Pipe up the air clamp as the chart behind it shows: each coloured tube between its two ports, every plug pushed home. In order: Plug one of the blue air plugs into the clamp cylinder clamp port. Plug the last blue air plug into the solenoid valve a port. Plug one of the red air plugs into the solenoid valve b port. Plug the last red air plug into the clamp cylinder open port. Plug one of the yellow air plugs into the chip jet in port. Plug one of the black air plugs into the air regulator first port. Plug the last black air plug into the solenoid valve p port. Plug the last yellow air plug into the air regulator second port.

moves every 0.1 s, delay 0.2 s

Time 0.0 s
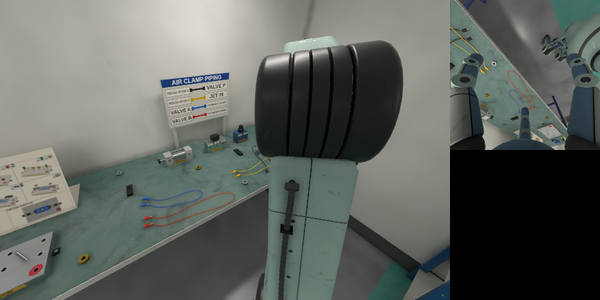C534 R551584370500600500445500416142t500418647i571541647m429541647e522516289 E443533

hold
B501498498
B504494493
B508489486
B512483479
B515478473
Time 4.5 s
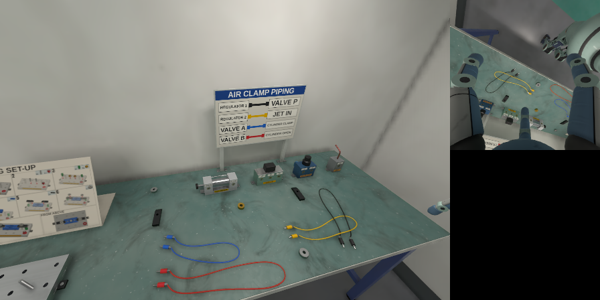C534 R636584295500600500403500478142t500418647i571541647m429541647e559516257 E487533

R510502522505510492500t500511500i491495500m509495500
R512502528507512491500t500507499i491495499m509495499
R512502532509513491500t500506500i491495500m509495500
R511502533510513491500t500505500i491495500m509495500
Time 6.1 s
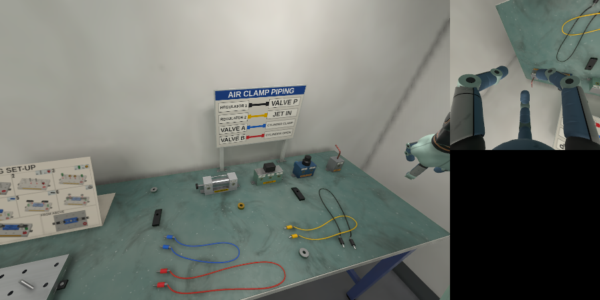C534 R648582349544580542417517553047t500461647i524514647m476514647e560517263 E487533

R491495533517508503500t500503499i495497498m505497498
R490494532517507504500t500511496i484491493m516491493
R488494530517507505500t500504499i496498498m504498498
R487494530518507505500t500512496i489493494m511493494
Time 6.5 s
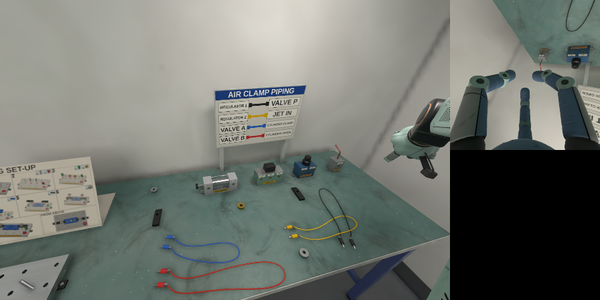C534 R645580364548569555425499566031t500472646i519511646m481511646e560518265 E487533

R485495530517506506500t500499502i508504503m492504503
R484495529517505507500t500498502i508504504
R484495527517505508500
R482495527517504509500m496503502
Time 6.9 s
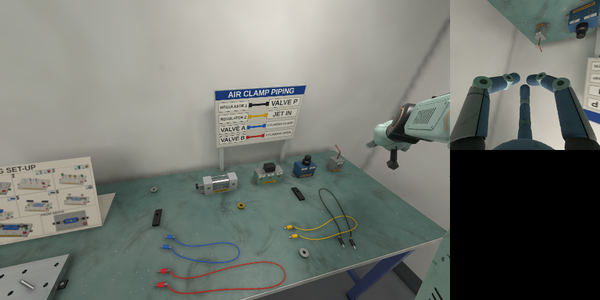C534 R640577378548557566433476570017t500480645i513507643m487507643e560519268 E487533

R480495526516503509500
R479495525516503509500
R477496525515503510500
R476496524515502511500
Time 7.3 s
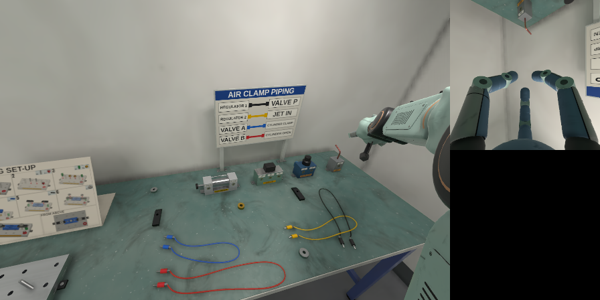C534 R632575390546545576442450565029t500477646i519511647m481511646e560520271 E487533

R475496523515501512500
R473497523515500512500
R469497523515499512500
R466498524515498512500
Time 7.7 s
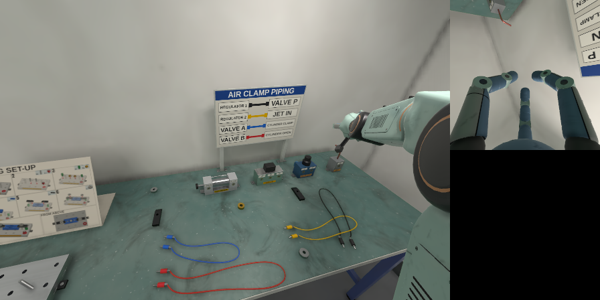C534 R622573400543535583455428553029t500477647i519511647m481511646e559521274 E487533

R462499524514495512500
R457500524513493512500
R453501522511491512500
R451502520510490511500
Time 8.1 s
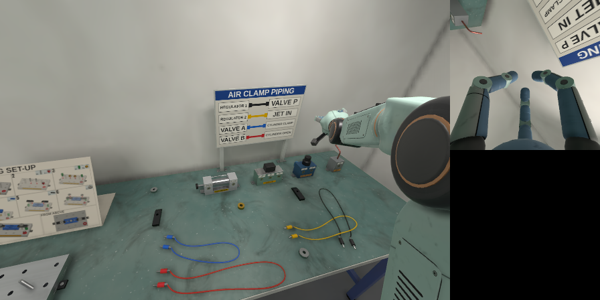C534 R606572411533523591468412534029t500477647i519511647m481511646e558523278 E487533

R450504517508488509500
R449505514506487508500
R448506511505486509500
R448508509504486508500
